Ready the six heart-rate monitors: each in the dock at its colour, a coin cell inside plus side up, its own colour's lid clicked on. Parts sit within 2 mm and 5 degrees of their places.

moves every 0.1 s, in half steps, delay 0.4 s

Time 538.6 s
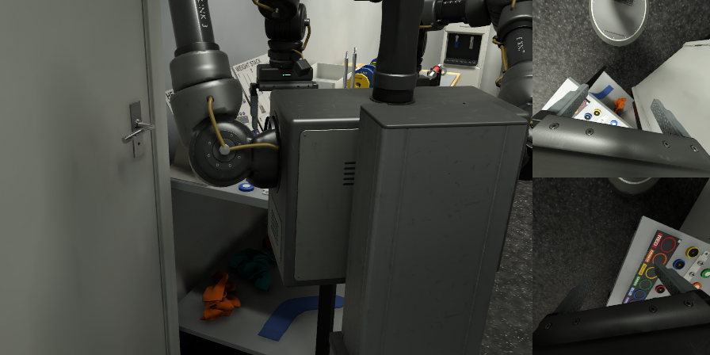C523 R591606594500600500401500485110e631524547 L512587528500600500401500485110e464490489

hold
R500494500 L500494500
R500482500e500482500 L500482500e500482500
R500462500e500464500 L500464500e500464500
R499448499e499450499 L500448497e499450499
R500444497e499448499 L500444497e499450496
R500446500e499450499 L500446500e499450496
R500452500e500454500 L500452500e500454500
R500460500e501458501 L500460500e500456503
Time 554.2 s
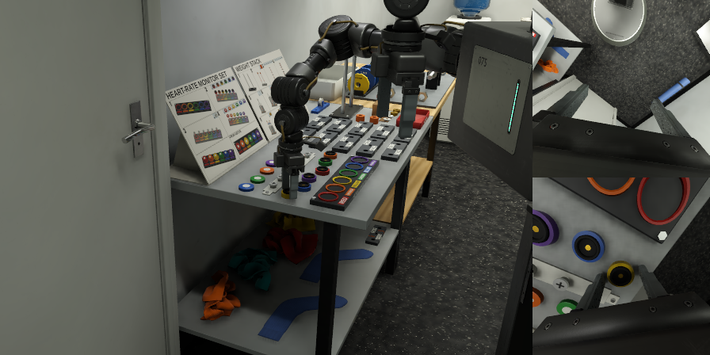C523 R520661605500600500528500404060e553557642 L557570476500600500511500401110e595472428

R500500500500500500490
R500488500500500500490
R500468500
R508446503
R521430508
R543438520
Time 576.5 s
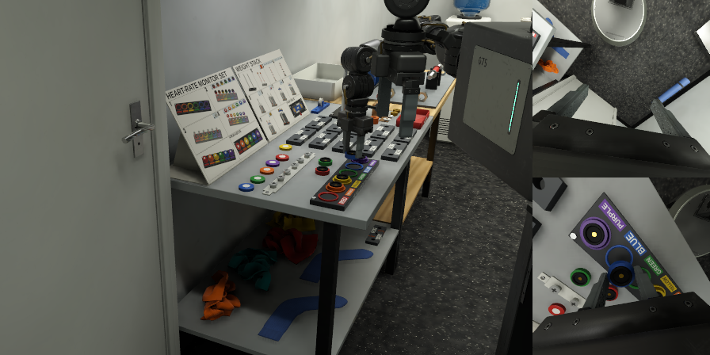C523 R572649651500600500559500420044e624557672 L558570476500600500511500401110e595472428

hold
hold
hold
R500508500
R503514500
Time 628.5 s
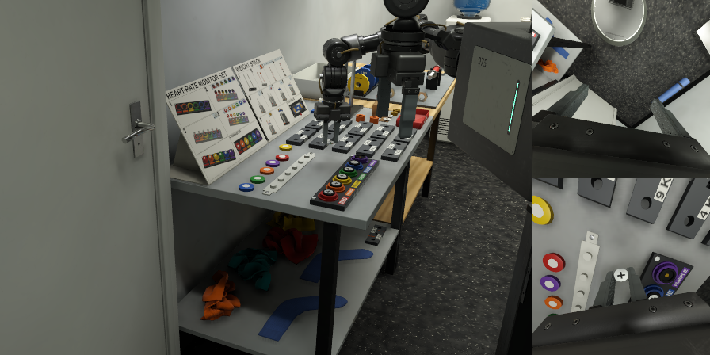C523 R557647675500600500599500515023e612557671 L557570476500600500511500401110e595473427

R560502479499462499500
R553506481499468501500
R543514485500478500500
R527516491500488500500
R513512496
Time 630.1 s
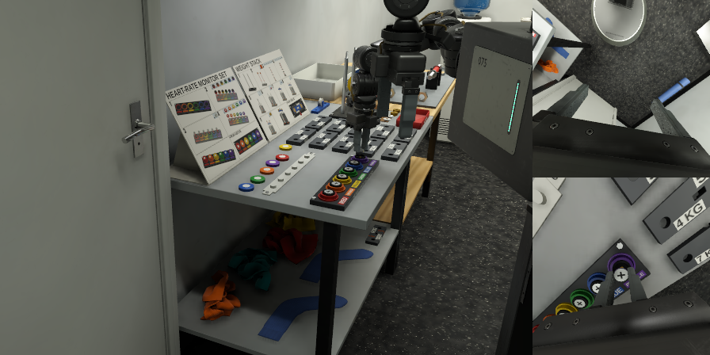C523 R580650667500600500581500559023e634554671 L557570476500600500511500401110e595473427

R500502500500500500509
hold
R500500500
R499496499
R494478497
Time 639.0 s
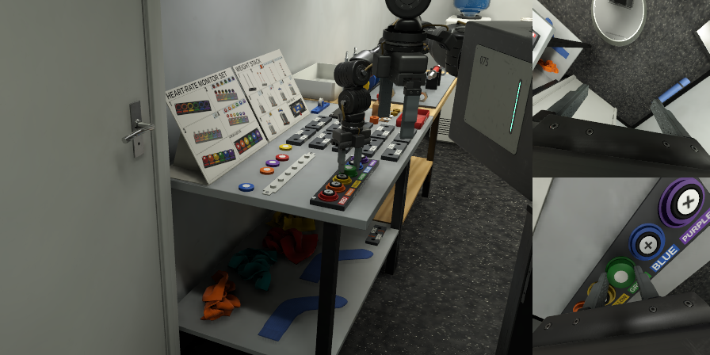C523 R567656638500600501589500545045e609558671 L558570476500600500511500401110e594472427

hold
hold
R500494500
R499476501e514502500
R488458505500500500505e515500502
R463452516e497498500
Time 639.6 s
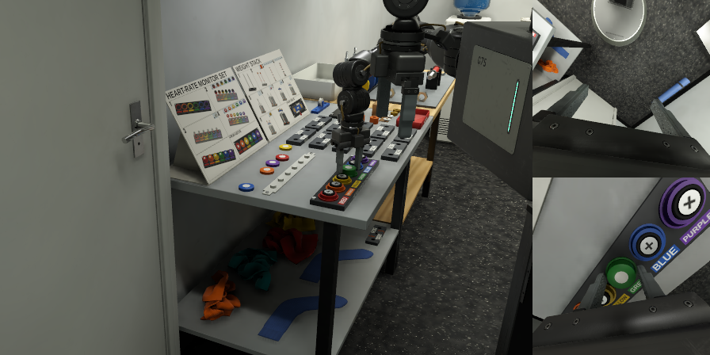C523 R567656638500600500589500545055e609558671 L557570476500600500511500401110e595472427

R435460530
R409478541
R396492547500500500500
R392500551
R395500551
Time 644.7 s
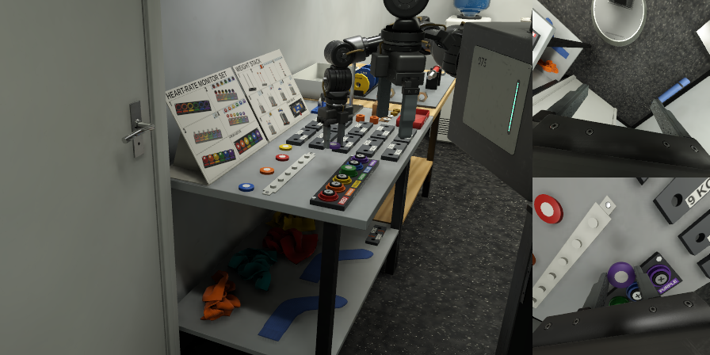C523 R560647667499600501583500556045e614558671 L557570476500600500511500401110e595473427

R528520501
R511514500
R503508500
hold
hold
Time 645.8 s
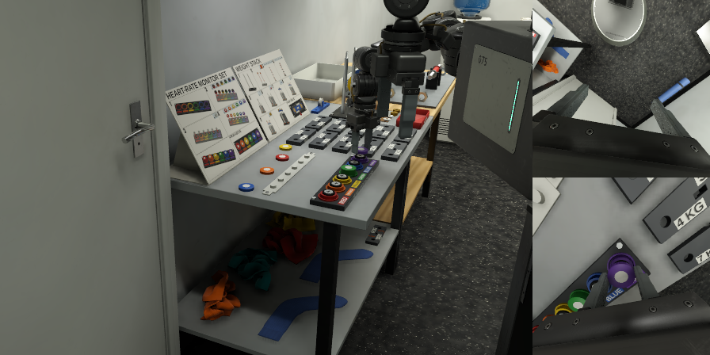C523 R580651667500600500581500559045e634554671 L557570476500600500511500401110e594472427

R501514499
R501516499
R500522500
R500524500
R501528501
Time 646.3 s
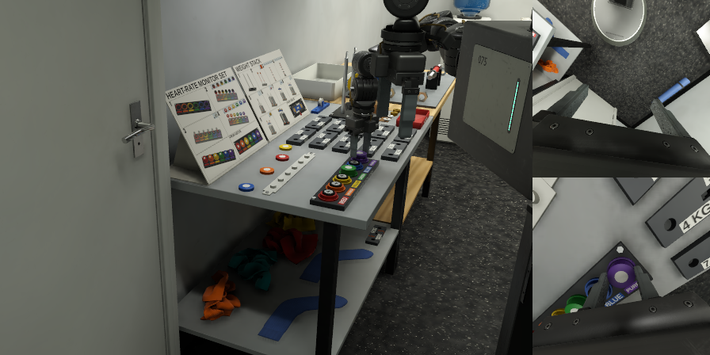C523 R580654668500600500580500560045e632555671 L557570476500600500511500401110e594472427

hold
hold
hold
R500520500
R500522500
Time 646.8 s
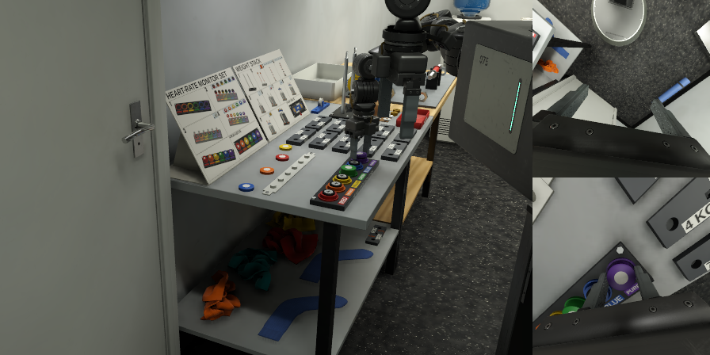C523 R580656668500600501580500560046e631555671 L558570476500600500511500401110e594472427

R500524500
R500526500
hold
R501526501
hold
hold
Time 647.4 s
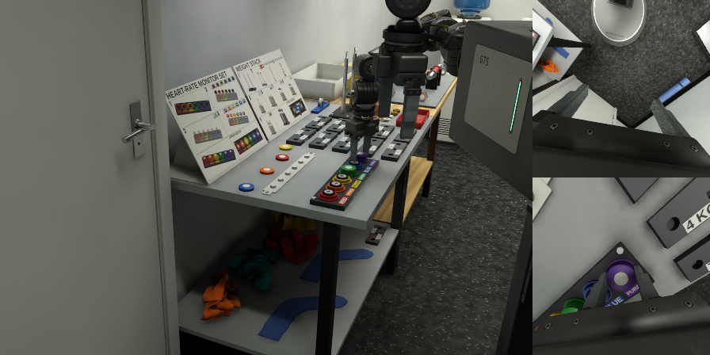C523 R580657668500600501580500560045e631555671 L558570476500600500511500401110e594472427

R501512501
R501502501499500499510
R501500501
hold
hold
R500492497
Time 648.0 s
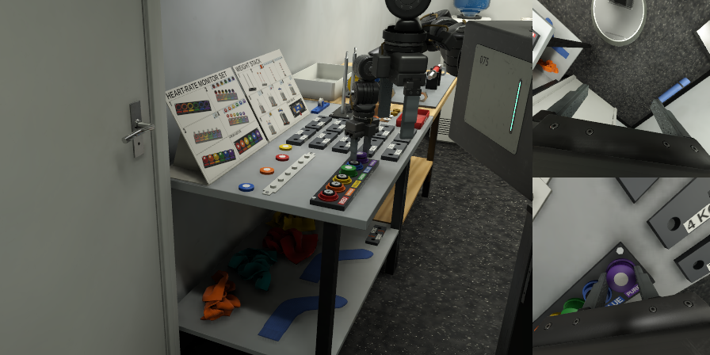C523 R580657668499600501580500560045e631555671 L558570476500600500511500401110e594472427

R499472499
R500454500500500500460e523502495
R501462499500500500460e520500498
R503484494500500500460
R503500494500500500462
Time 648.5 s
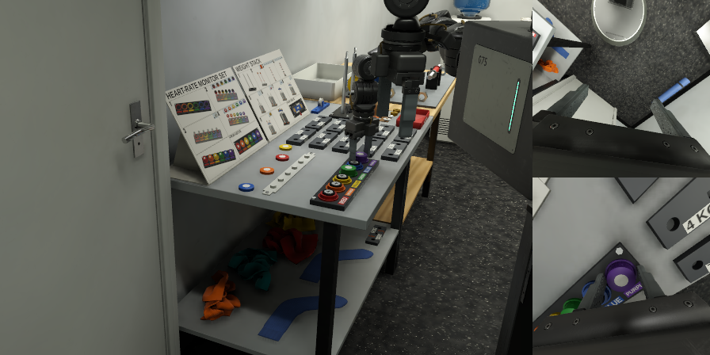C523 R580657668500600500580500560055e631555671 L558570476500600500511500401110e594472427

R500508497
hold
hold
hold
hold
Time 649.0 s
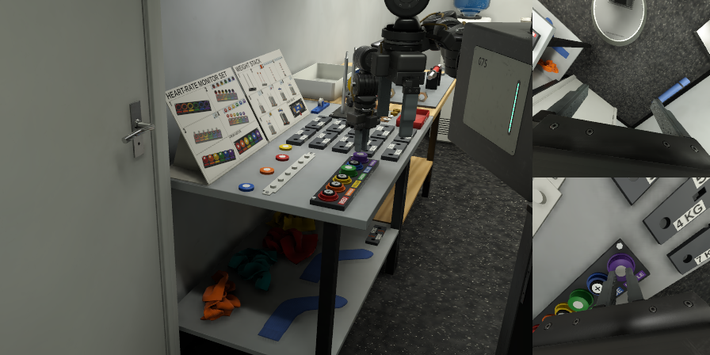C523 R580650667500600500580500560014e634554671 L558569476500600500511500401110e595473427

hold
hold
R500502500
R500504500
R500508500
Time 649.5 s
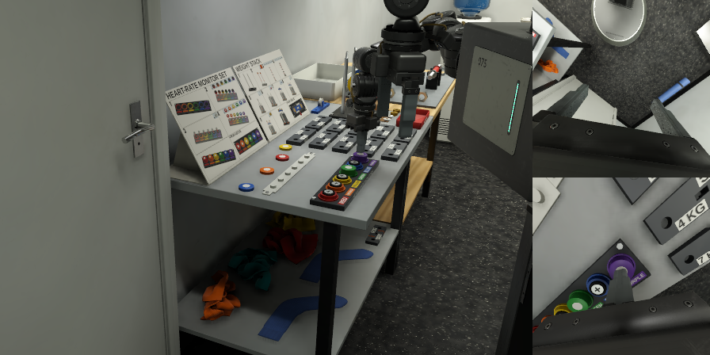C523 R580651667500600500580500560000e634554671 L558570476500600500511500401110e595473427

R500510500
R500510500
R500508500
R500508500
R500512500
R500514500
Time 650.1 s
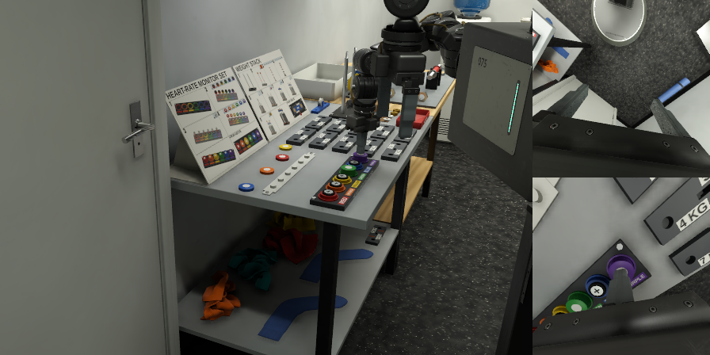C523 R580652667500600500580500560000e634555671 L557570476500600500511500401110e595473427

R500518500
R500520500499502499500
R501522501
R501526501
R501528501
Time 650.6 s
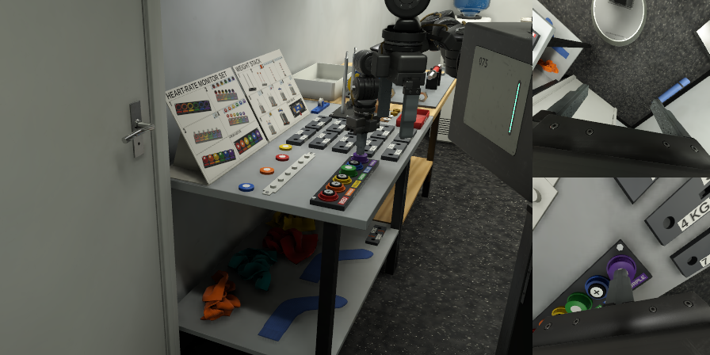C523 R580653667499600501580500560000e633555671 L558570476500600500511500401110e595473427

R501532501
R501536501
R498506504
hold
R498506504
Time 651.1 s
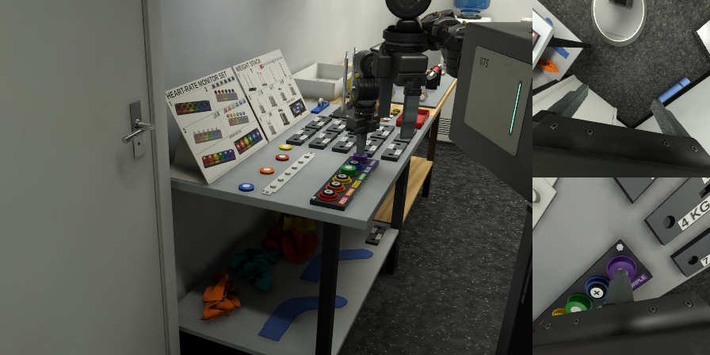C523 R580653667499600501581500559000e632555671 L558570475500600500511500401110e595473427

hold
R500506500501500501500
hold
hold
R503500500499498499500
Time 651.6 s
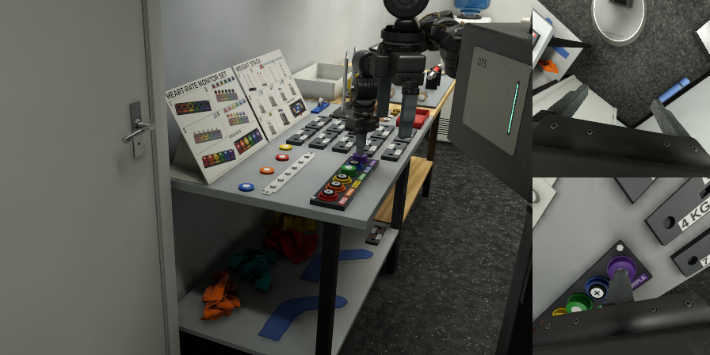C523 R580653667500600500581500559000e633554671 L557570476500600500511500401110e595473427

R501492499499498499540
R493478493500500500540
R475466485500502500540
R449470471500504500540
R424482456500504500534
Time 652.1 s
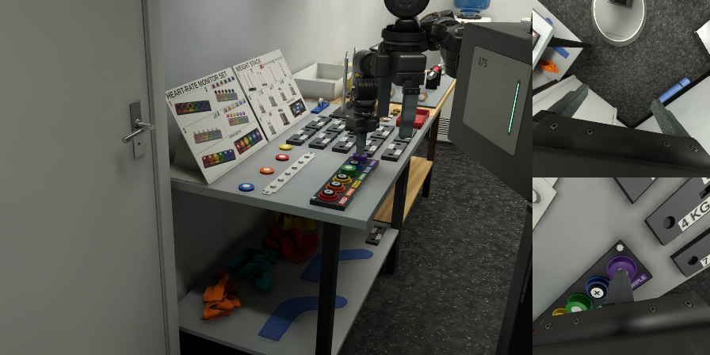C523 R580653667500600500581500559000e633554671 L558570476500600500511500401110e595473427

R404494447500504500500
R396500444500506500500
R393500441500506500500
R396500441500506500500
R397500440500506500500
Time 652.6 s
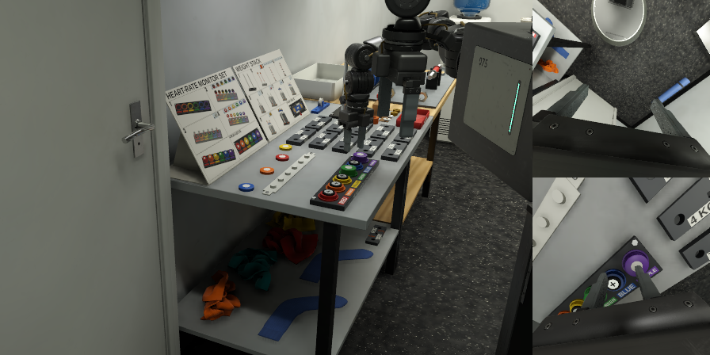C523 R571648662500600500582500558055e626555671 L558569476500600500511500401110e595473427

R396500441500506500500
R396500441500504500500e387508463
R394500443500504500500e391500457
R395500440501506501500e396496450
R396500441501506501500e394492443
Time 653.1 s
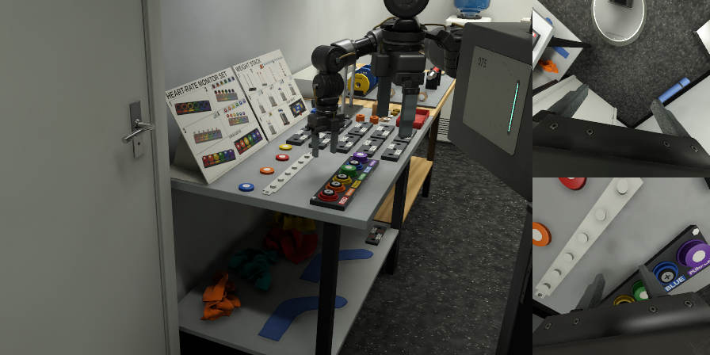C523 R546648648500600500584500554060e599559669 L557570476500600500511500401110e595473427

R395498440500506500500e393482433
R393498441500506500500e394474424
R394500443501506501500e401480420
R399502444501506501500
R413514450
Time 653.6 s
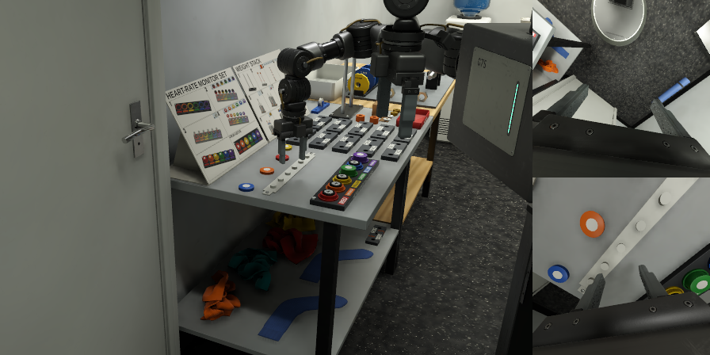C523 R520648633500600500587500550060e572559657 L557570476500600500511500401110e595473427

R428526458500504500500
R457538474
R479538489
R496530498
R500516500
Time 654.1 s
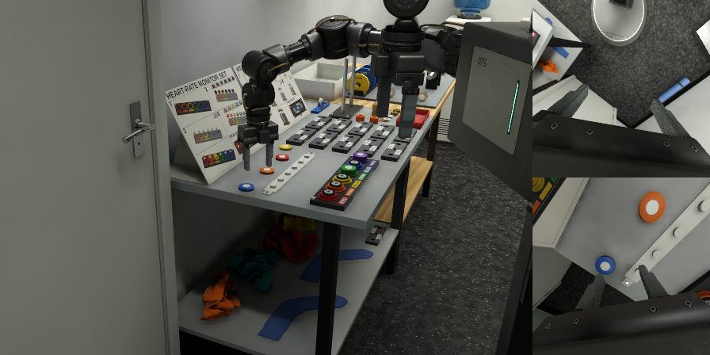C523 R495648619500600500589500546060e548556637 L557570476500600500511500401110e595473427

hold
hold
hold
R500510503
R498520507
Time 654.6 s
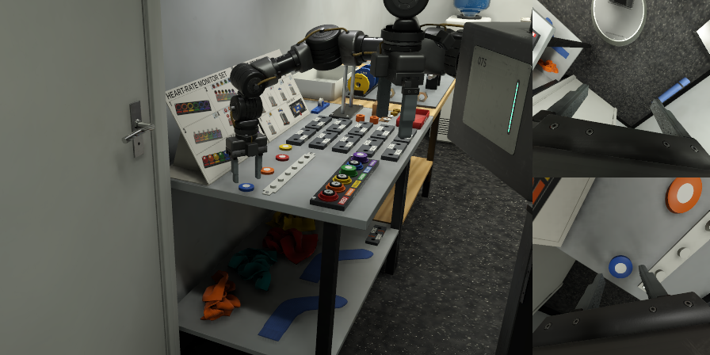C523 R489656616501600500590499545060e543561629 L557570476500600500511500401110e595473427

R500528506
R500528503
R500522500
R499514499
hold
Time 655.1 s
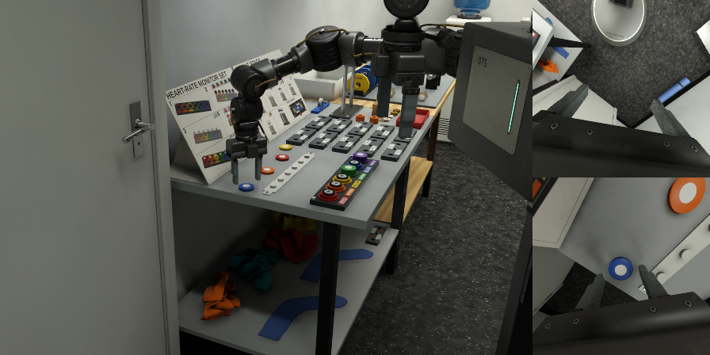C523 R489658616500600500590500545060e543563629 L557570476500600500511500401110e595473427

hold
hold
R500500500500500500460
R500500500500500500460
R501500499500500500460
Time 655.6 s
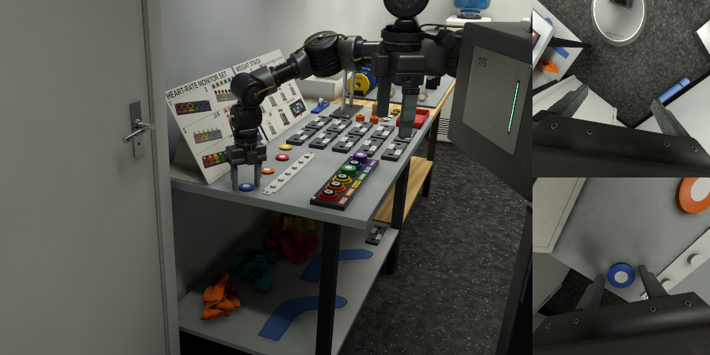C523 R489662617501600500590500545060e542566627 L557570476500600500511500401110e595473427

R501500499500500500460
R500500500500500500460
R500500500500500500490
R500488500500500500490
R501468501500500500490
R508444503
R522428509
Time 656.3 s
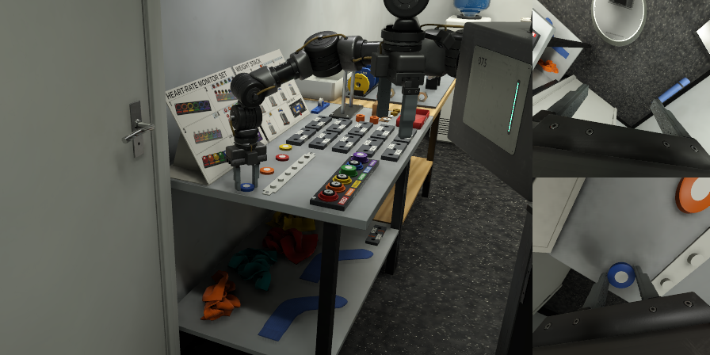C523 R489663617500600500590500545045e542566627 L557570476500600500511500401110e595473427

R547432519
R575456531
R598482540e576482585
R605494545e583492584
R605500545e585496577
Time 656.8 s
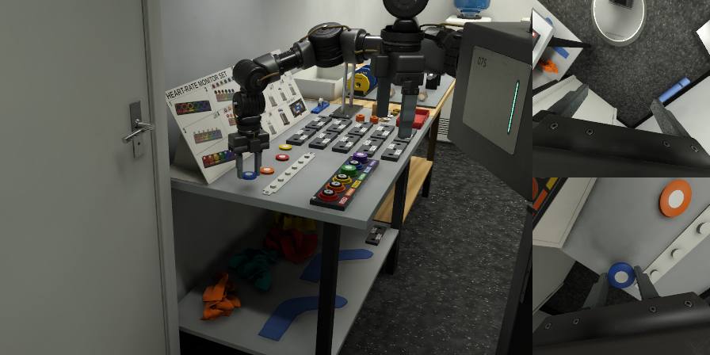C523 R491651618500600500590500545045e545560632 L557570476500600500511500401110e595473427

R605500545e590498567
R606500543
R606500543
R605500542
R606500543
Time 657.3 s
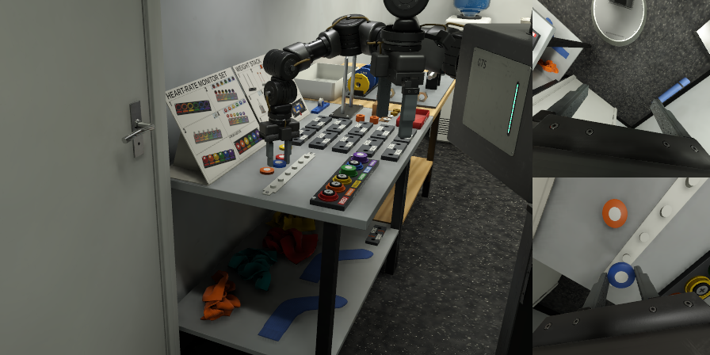C523 R515648628500600500589500545045e563556651 L557570477500600500511500401110e595473427

R606500543
R606500543
R603500543500500500500
R603500543
R598502540
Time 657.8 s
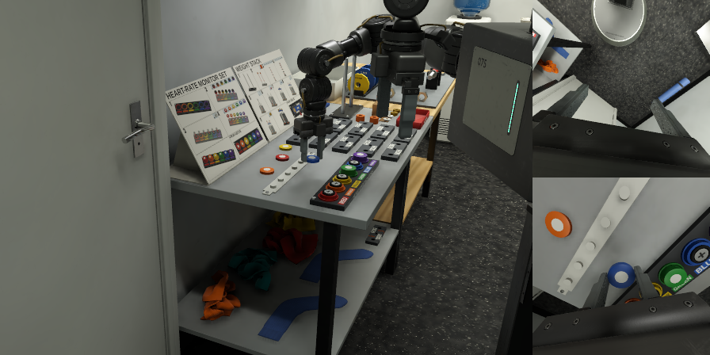C523 R541647639500600500590500545045e587557665 L557570476500600500511500401110e595473427

R587504534
R566510526
R542516518
R524520511
R510516505
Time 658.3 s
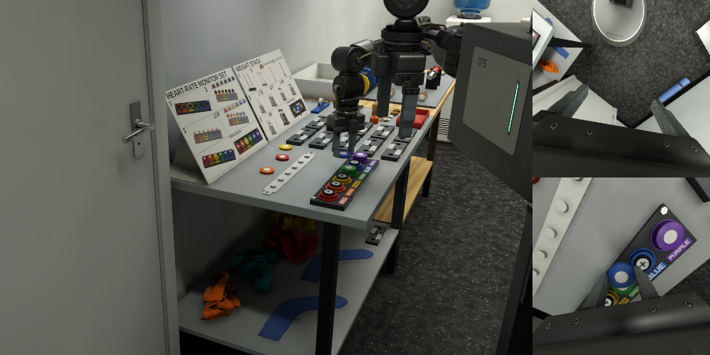C523 R566648649500600500590500544045e615558671 L557570476500600500511500401110e595473427

hold
R500502500
hold
hold
R497504503
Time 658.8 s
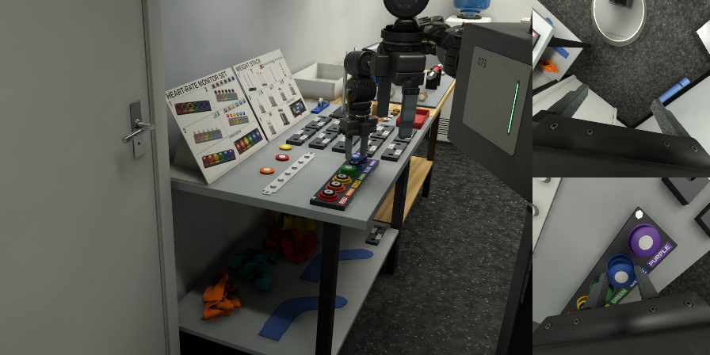C523 R574651653500600500590500545045e626558671 L557570476500600500511500401110e595473427

R496508504
R497512503
R499514501
R500514500
R500514500
R501516499
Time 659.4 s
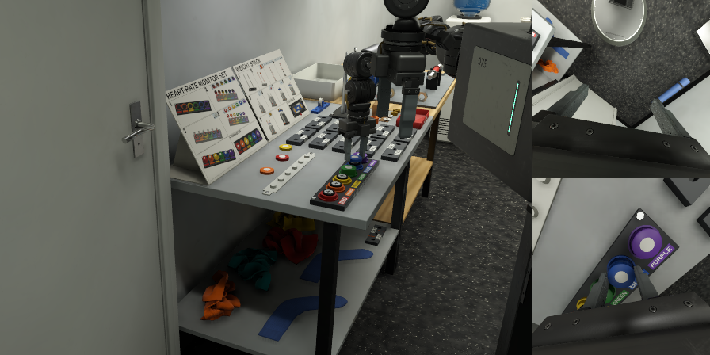C523 R573653653500600500590500545045e625558671 L557570476500600500511500401110e595473427

R501520499
R501520501
R501524501
R500522503
hold
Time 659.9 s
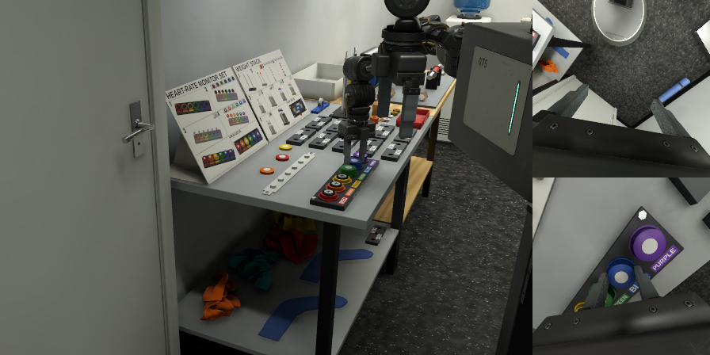C523 R573655653500600500590500544045e624558672 L558570476500600500511500401110e595473427

hold
hold
R500514503
R500508503499500499510 L497500506
R500506503
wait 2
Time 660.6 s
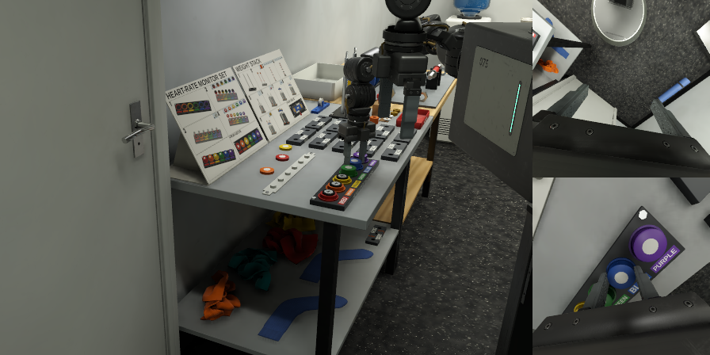C523 R573656653499600500589500545045e623558672 L558570476500600500511500401110e595473427

R501492499
R499474501503500500500
R490456510504498502505
R465454533506496503500
R440464556507494504500
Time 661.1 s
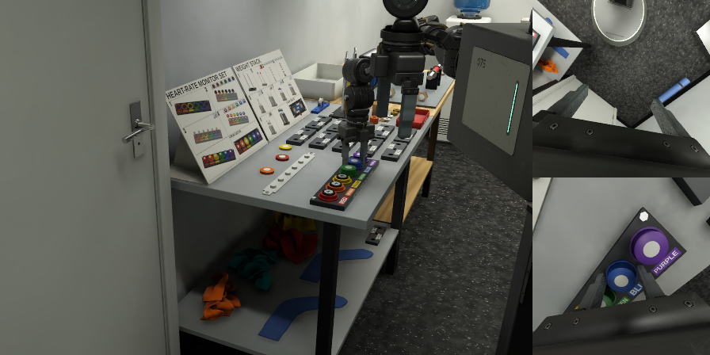C523 R573657654500600499589500545055e623558672 L557570477500600500511500401110e595473427

R420480575510492505500
R412492585511492506500
R408500589511492506500
R408500589512492508500
R408500589512492508500
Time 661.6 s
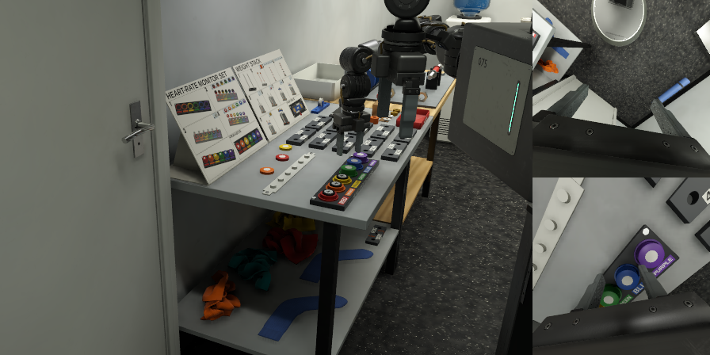C523 R567648659498600503588501547060e622557672 L558570476500600500511500401110e595473427

R408500589512492508500
R408500589512492508500
R409502587512492508500e413502480
R421514579512492508500
R430524568512492508500
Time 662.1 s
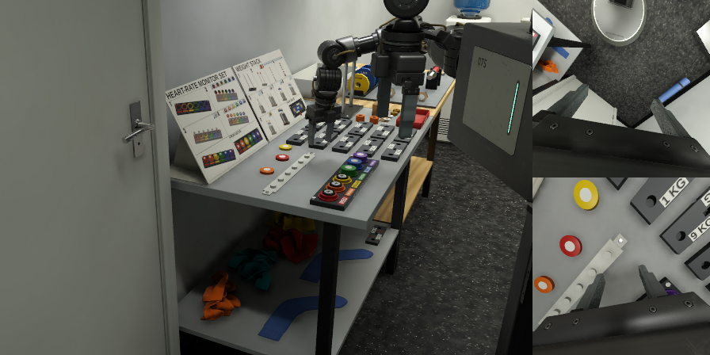C523 R545647680493599511585501553060e607558670 L557570476500600500511500401110e595473427

R456538547
R476538527506498503500
R492528512
R498516504
hold
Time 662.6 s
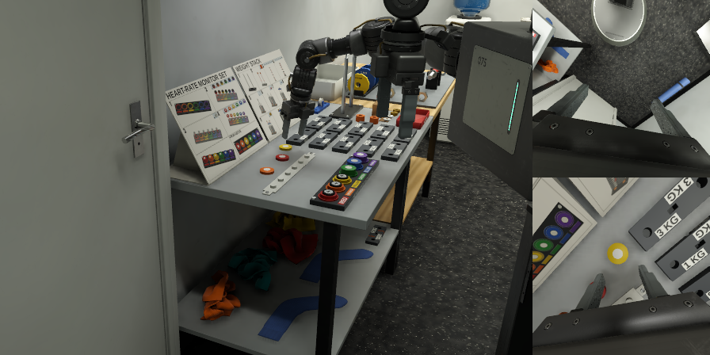C523 R524650700486597518581500558060e586560665 L557570476500600500511500401110e594473427

R500502500
hold
hold
hold
R500508503
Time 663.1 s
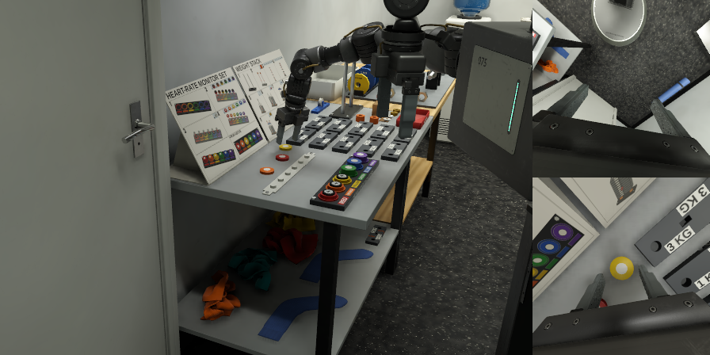C523 R521656704485597521581500559060e581563662 L558570476500600500511500401110e595473427

R498516507
R497526508
R496528507
R496522504
R497512503
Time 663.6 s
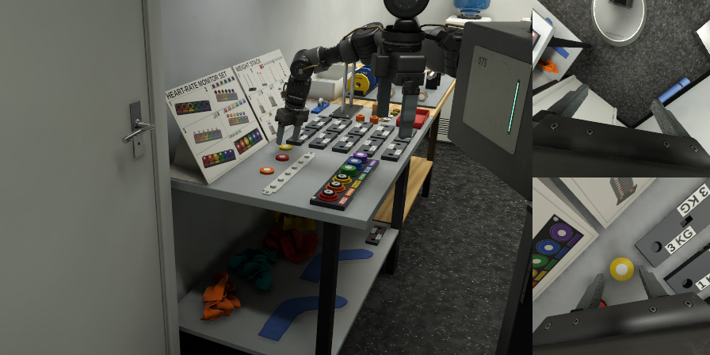C523 R521657704485597521581500559060e580563662 L558570476500600500511500401110e595473427

R500504500
hold
hold
R500500500500500500460
R500500500500500500460
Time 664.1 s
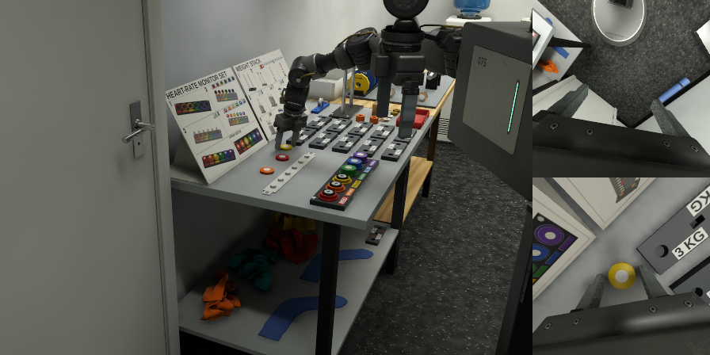C523 R520662705485597521581500559060e577567659 L557570476500600500511500401110e595473427

R500500500500498500460
R500498500500498500460
R500498500500500500490
R500500500500502500490
R501496499500500500490
R503478494
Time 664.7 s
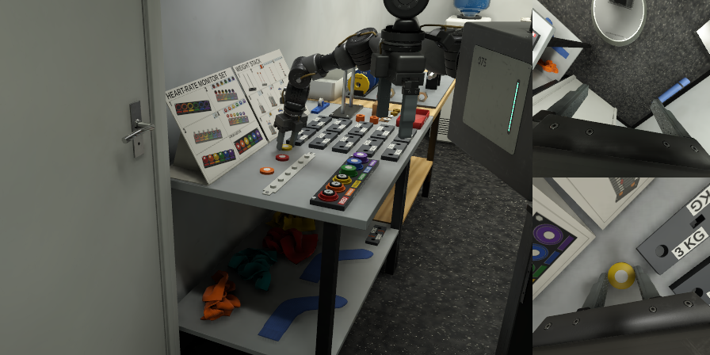C523 R520662705485597521581500559045e577567659 L557570476500600500511500401110e595473427

R508454488500502500500
R518434470500510500500
R530428450500520500500
R539448425500530500500
R547472404499538499500
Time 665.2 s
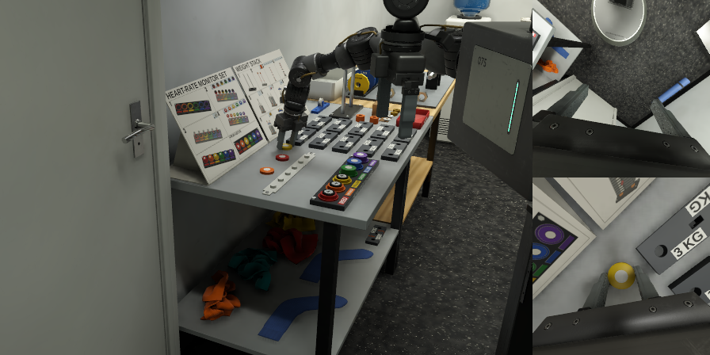C523 R520661705485597521580500560045e578566660 L557570476500600500511500401110e594473427

R550492393499540499500
R552498389499542499500
R553502387499542499500
R553502390499540499500
R555502389499540499500
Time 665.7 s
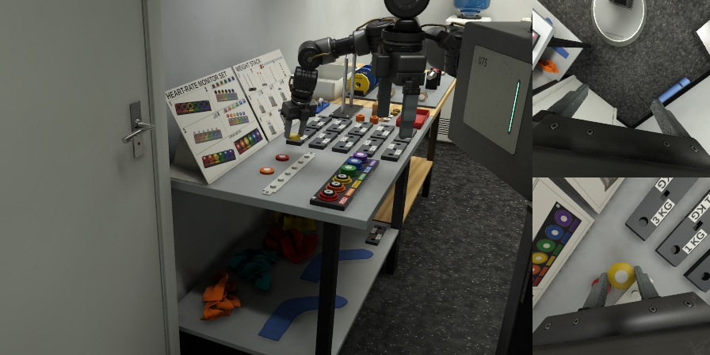C523 R528648691488596524590500544045e592559667 L558570476500600500511500401110e594473427

R553500387499542499500e472498493
R552502386497542497500e457492489
R551502387497542497500e443480480 Le500502500
R552502389500542497500e432474474 Le501504499
R553500390500542497500e426476468
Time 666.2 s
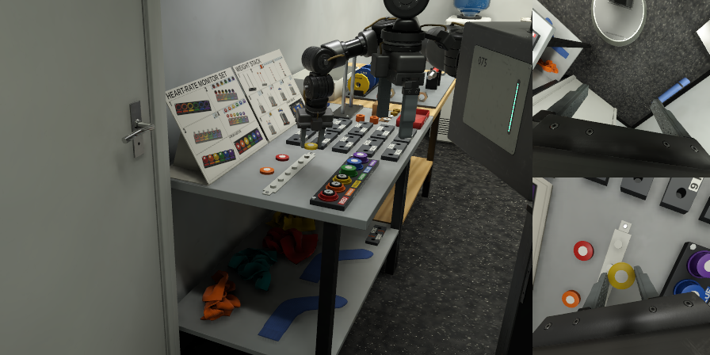C523 R540647665496596526599501511045e594559667 L558570476500600500511500401110e594473427

R552502400500536497500e428482463
R545506414497532497500e432480462
R533514439499522499500
R523518460499514499500
R513520482
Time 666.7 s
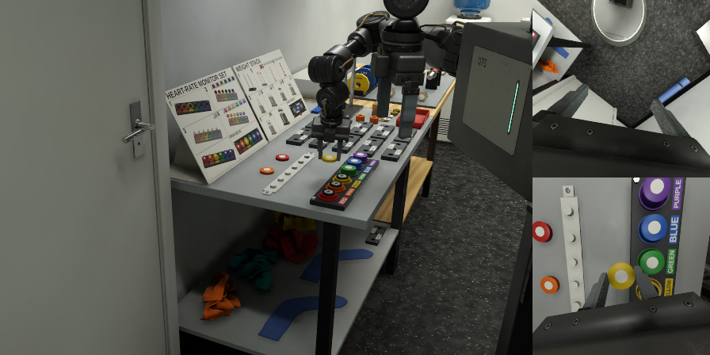C523 R553647638505597526597501476045e581554662 L557570476500600500511500401110e594473427

R506512495
hold
hold
hold
hold
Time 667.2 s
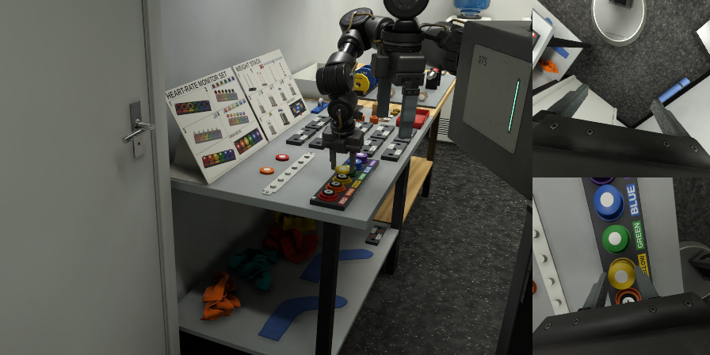C523 R560650624510597524592500460045e570553656 L557570476500600500511500401110e594472427

R499504501
R500510503
R500514503
R500514500
R500514500
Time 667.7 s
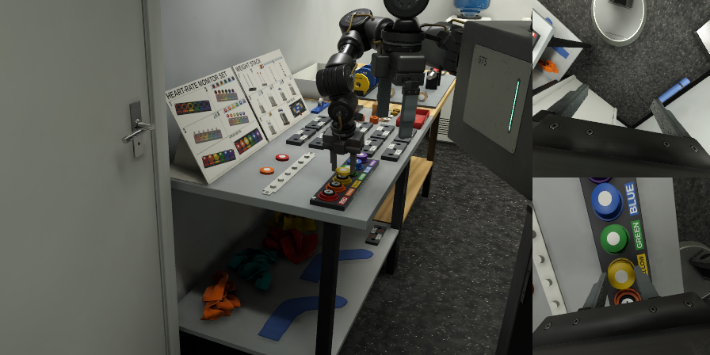C523 R561651624510597524592500460045e570553656 L557570476500600500511500401110e594472427

R500514500
R500514500
R500516500
R500522500
R500524500
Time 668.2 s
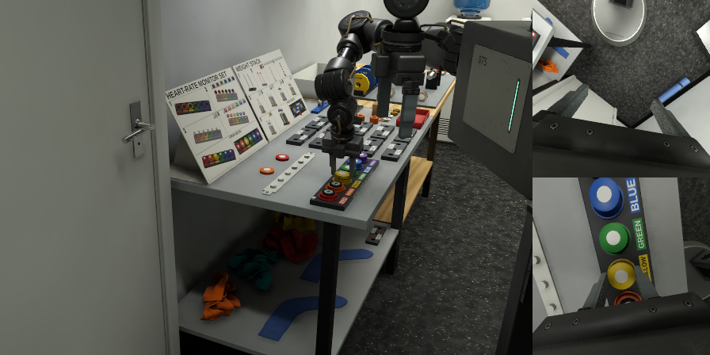C523 R560654624510597524592500460045e569555656 L557570476500600500511500401110e594472427

R501522501
hold
hold
R501512501
R501508501497502500510
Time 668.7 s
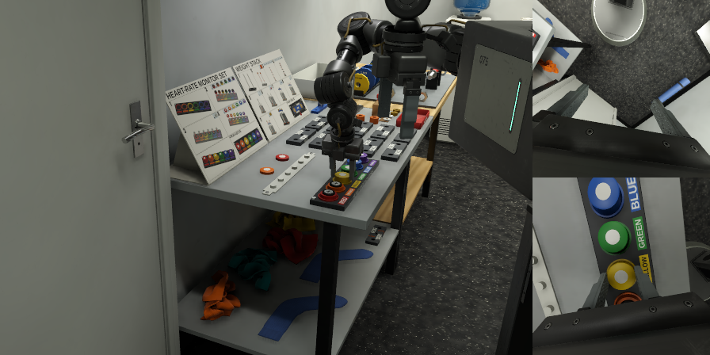C523 R560656624510596525592501460045e568556655 L558570476500600500511500401110e594472427

R501506501
hold
hold
R499496499
R496478496
R486460494497500500505
